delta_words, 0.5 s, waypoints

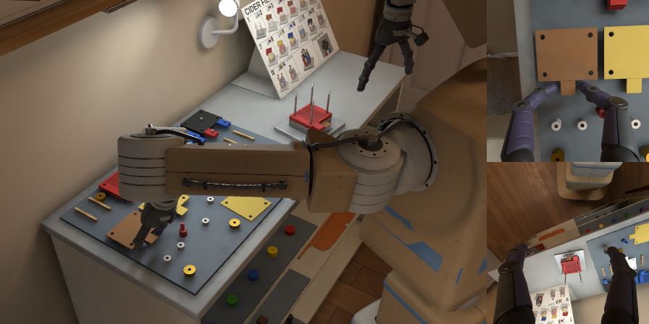R 331 604 1084, 0 100 0, -85 0 -52, 126, tips 0 -74 146, 0 74 147. L -203 845 804, -28 94 19, 55 0 83, 35, tips 0 26 146, 0 -25 147. Base. Camera 871, 0 62 78, 100 0 0

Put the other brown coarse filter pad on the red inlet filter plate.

R right 0 L right 0 tipaway 0 close 12t500494500i500507500 B500501500
